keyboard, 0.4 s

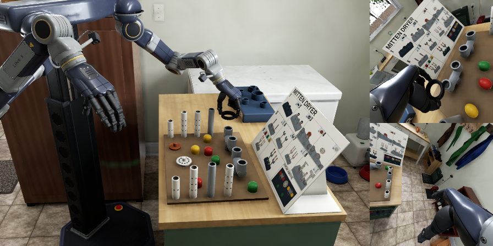R -201 386 732, 0 100 0, 86 0 -52, 96, tips 15 -12 123, 21 106 124, 4 106 125, -13 107 122, -28 104 102. L 187 618 1213, 0 100 0, -89 0 46, 35, tips 15 -12 124, 15 -78 125, 6 -45 63, -10 -43 56, -22 -42 51. Base. Camera 756, 0 48 88, 100 -1 0

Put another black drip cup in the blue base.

L> d61 r6 w74 q8 x15
